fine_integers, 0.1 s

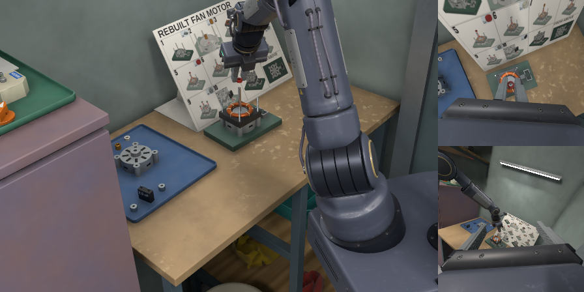R 348 -122 489, 55 83 -7, 78 -48 39, 110. L 568 248 173, 44 3 -90, 5 -100 -1, 15. Base. Camera -668 588 857, 80 -18 -58, -25 -97 -5
34845,-12171,48878,-15689,-13162,-18285,11000,56768,24849,17348,-30387,-726,-7068,1477,0,0,0

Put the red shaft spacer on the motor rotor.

34898,-12140,48870,-15686,-13170,-18291,11000,56819,24887,16577,-30497,-630,-7080,861,2,0,-5
